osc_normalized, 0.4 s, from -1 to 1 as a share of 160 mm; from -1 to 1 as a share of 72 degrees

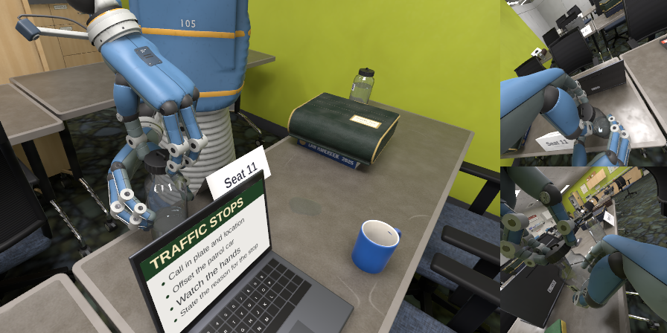R 827 -8 97, 64 64 -43, 70 -71 0, 78, tips 27 23 198, 37 127 200, 7 126 199, -22 124 193. L 830 -8 228, 0 0 -100, -50 -87 0, 55, tips 28 -33 198, 42 -114 199, 11 -115 199, -18 -69 90. Camera 1342 104 559, -82 11 -57, 9 99 7

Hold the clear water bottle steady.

[0.000, 0.000, 0.000, 0.000, 0.000, 0.000, 0.18, 0.000, 0.000, 0.000, 0.000, 0.000, 0.000, 0.000, 0.000, 0.000, 0.000, 0.000, 0.000, 0.001, 0.000, -0.044, 0.005, -0.003, 0.000, 0.47, 0.000, 0.000, 0.000, 0.000, 0.000, 0.000, 0.000, 0.000, 0.000, 0.000, 0.000, 0.000]
